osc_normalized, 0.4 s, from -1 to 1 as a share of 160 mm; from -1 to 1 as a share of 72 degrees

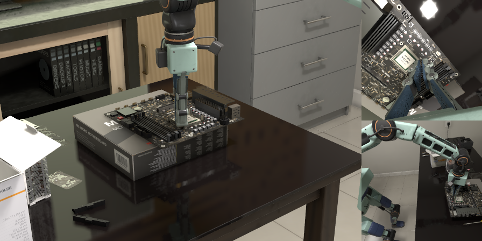R 689 22 849, 0 -1 -100, -90 44 -1, 5. Camera -322 778 1416, 73 -54 -42, -61 -80 -2

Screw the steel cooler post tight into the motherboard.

[0.001, 0.004, 0.000, 0.000, -0.004, -0.384, 1.00]
